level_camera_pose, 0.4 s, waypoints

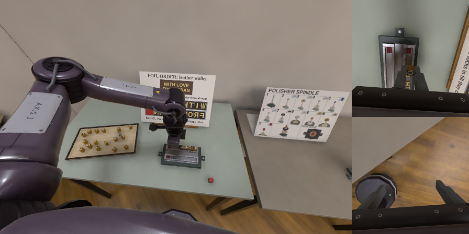R 659 567 -39, 0 100 0, 83 0 -56, 110. L -5 559 323, 1 99 11, 12 -11 99, 16. Base. Head 11 49. Camera 652, 0 75 66, 100 0 0
R665642240500600500583500444110 L499640331501599511512489599016 B500500500 E500500

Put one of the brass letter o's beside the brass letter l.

R664642240 L502641330501599514511486598000 E499500
